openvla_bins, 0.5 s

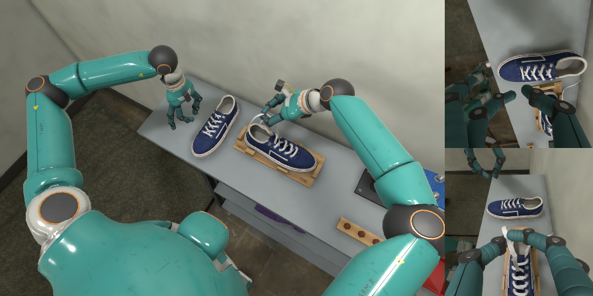R 132 -107 782, -51 4 86, 48 -81 32, 14, tips 0 -17 146, 12 -8 133, -12 37 146. L -100 -112 866, 20 46 86, 72 -67 19, 37, tips 0 12 145, 12 -72 146, -12 -11 147. Base. Camera 1693, -10 -42 -90

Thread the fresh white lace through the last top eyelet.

188 116 113 127 141 115 27 128 128 128 128 128 128 128 128 128 149 124 129 124 124 110 75 128 128 128 128 128 128 128 128 128 128 128 128
